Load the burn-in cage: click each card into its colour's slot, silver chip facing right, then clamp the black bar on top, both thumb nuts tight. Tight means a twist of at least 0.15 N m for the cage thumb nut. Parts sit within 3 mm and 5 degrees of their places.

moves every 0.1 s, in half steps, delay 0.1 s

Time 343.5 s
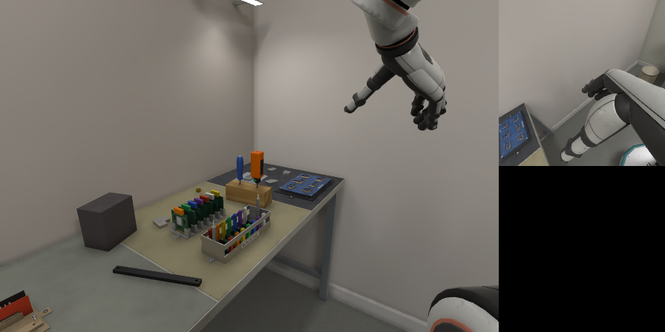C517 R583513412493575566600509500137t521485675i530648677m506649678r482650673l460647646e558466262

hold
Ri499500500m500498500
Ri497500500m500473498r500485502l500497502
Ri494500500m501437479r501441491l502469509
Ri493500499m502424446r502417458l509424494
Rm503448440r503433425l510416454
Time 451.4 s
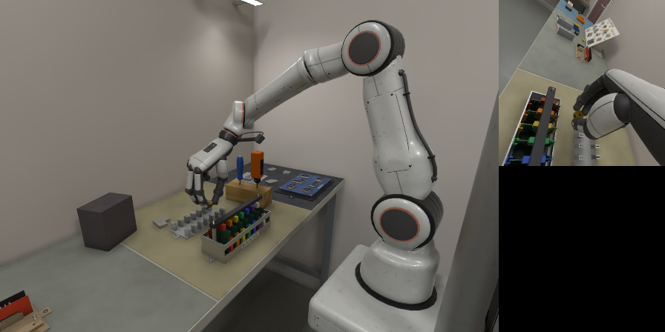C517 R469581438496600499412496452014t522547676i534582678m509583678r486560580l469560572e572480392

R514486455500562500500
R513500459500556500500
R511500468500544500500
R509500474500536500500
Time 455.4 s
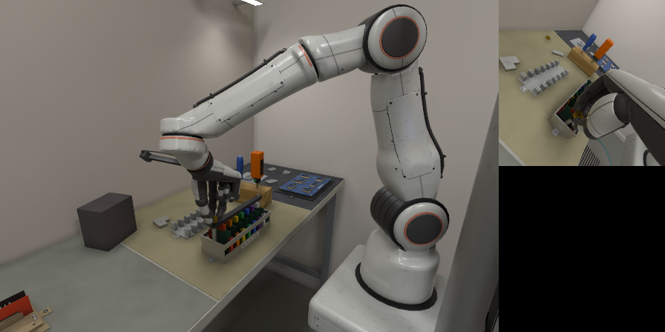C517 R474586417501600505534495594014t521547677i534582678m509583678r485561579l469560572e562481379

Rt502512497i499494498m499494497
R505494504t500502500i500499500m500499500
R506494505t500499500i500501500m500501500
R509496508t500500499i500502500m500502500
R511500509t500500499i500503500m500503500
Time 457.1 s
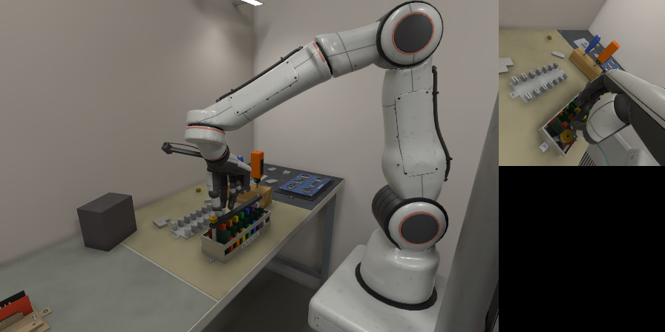C517 R482586427499600501526500596036t520540675i534597678m509598678r486557593l469556584e572479381

R496500461500494500500t501496501
R476500470500494497500
R464500484498494499500t501498500
R459500505497494500500
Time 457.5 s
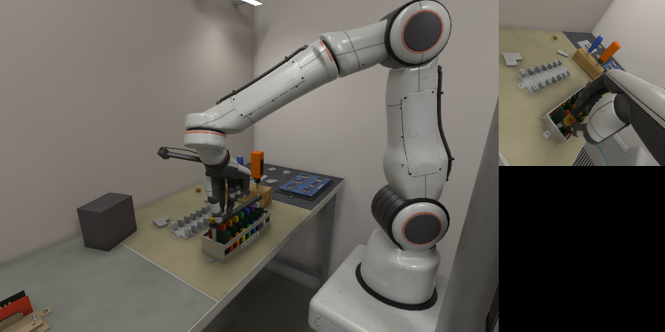C517 R478586421500600501522499598041t518535676i534597678m509598678r486557594l470555585e570479380

R463498526499494502500t504500501
R481500542500494500500t506505500
R502500548502494501500t505510499
R525500542502494501500t501514498
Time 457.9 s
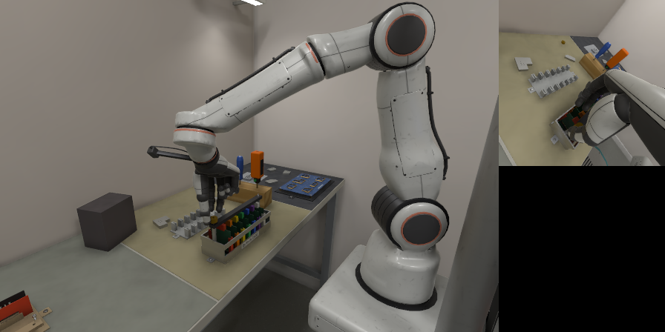C517 R473586427500600500517500599050t527526678i534597678m509598678r486557594l470555585e566480381

R544502526500494500500t496515498
R547502500500494500500t491509498
R539500481502492501500t494502500
R520498467t498496501
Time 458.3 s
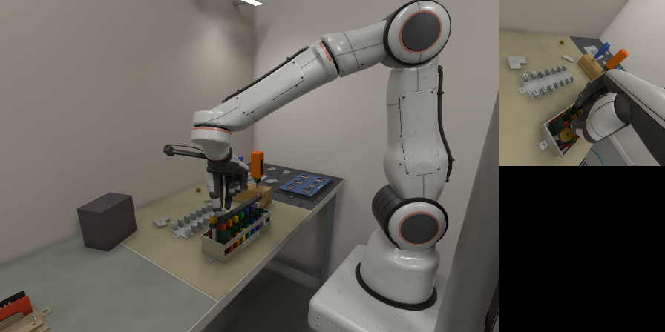C517 R481587428499600500512500599035t522541676i534597678m509598678r486557594l470555585e575478381

R501498462500494500500
R480500465498492499500t500496501
R465500479498494499500t500498500
R460500501500494500500t501498500
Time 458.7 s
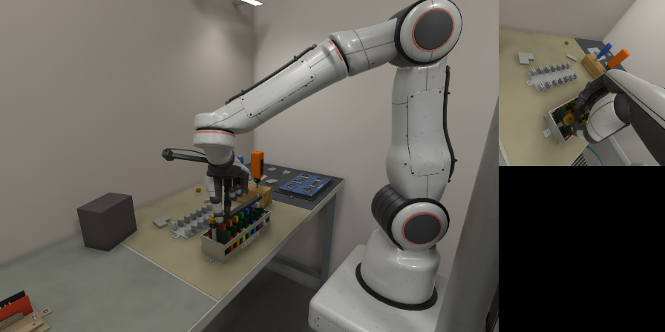C517 R477587421499600501508500600040t518536677i534597678m509598678r486557594l470555585e574479380

R459498521500494500500t504500500
R474498538500494500500
R495500547499494502500t506510499
R520500545500494503500t501514498
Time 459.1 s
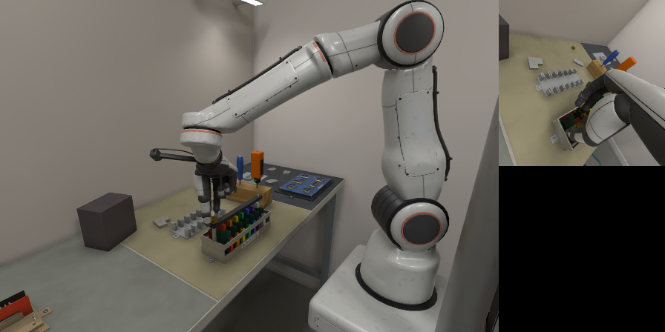C517 R471586426500600500503500600050t527526678i534597678m509598678r486557594l470555585e569479381

R539500532502494501500t496514498
R546500507500494500500t491509498
R543498486500494500500t492503499
R525498469503494500500t497497500
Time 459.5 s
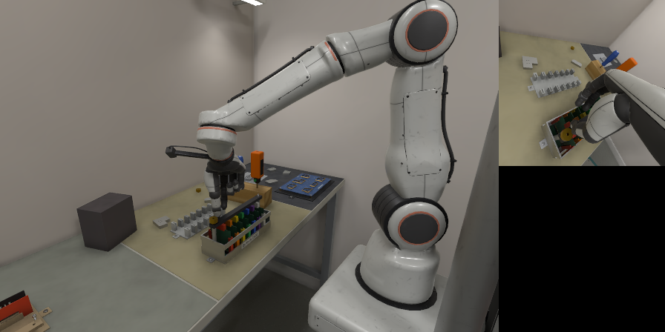C517 R479587429499600500498500600034t522542675i534597678m509598678r486557594l470555585e578478380

R508500462501494498500t499495501
R485500465498494499500t501495501
R468498476500494500500
R458500494500494500500
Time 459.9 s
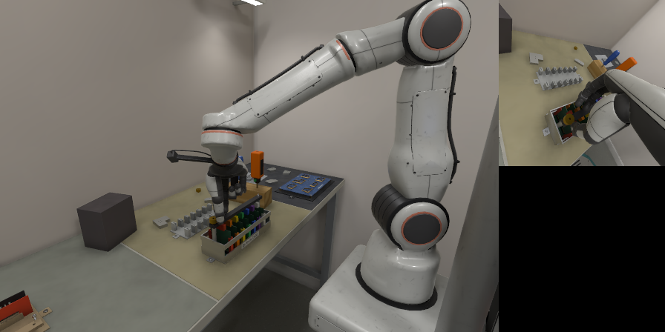C517 R477587421500600501494499600041t518535676i534597678m509598678r486557594l470555585e577478380

R457500514497494500500
R469498534499494502500t505505500
R487500547500494500500t505509500
R514500545500494500500t501513499
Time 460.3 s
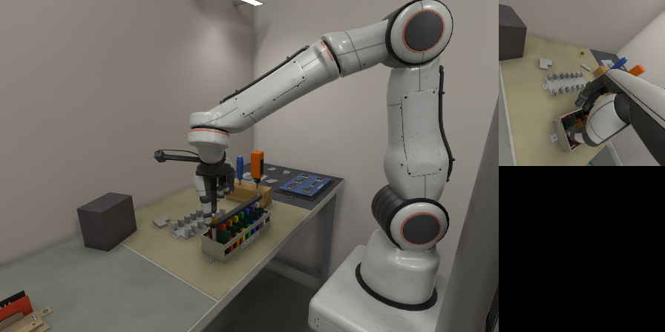C517 R470587426500600500489500599048t527528678i534597678m509598678r486557594l470555585e572479381

R535500536502494501500t495513498
R545500514502492501500t490509498
R543500492502492501500t492502499
R530498473502494501500t498497500
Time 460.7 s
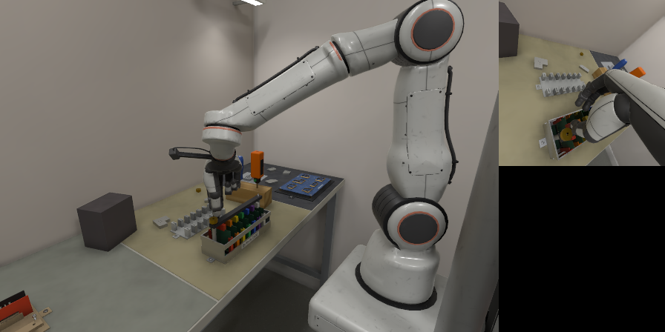C517 R478587429499600500484500599034t521542676i534597678m509598678r486557594l470555585e580478380

R513498462500494500500t500495501
R492500462498494499500t501495501
R472500472498494499500
R459500490500494500500
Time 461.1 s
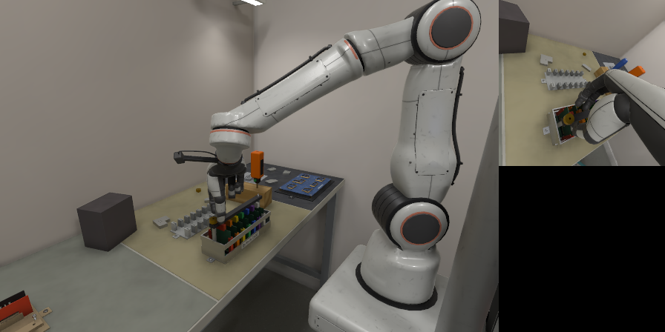C517 R477587422499600501480499598041t519535677i534597678m509598678r486557594l470555585e581478380

R455498507500494500500
R464498528500494500500t507504500
R480498543499494502500t508510499
R500498547500494503500t509518499
